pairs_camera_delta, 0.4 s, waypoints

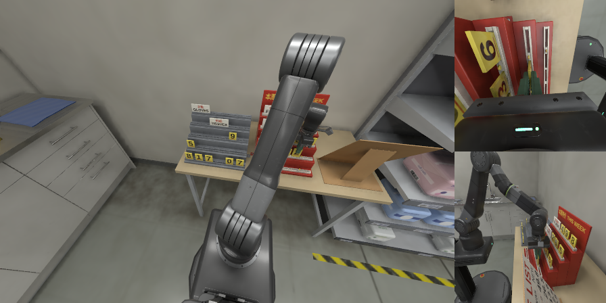R 372 -6 795, 0 69 73, -17 72 -68, 4. Base. Camera 702, 0 -69 -73

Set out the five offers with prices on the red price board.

position x=+0 y=+5 z=+5 grip=+14 | base forward=+0 left=+0 turn_left=+0.0
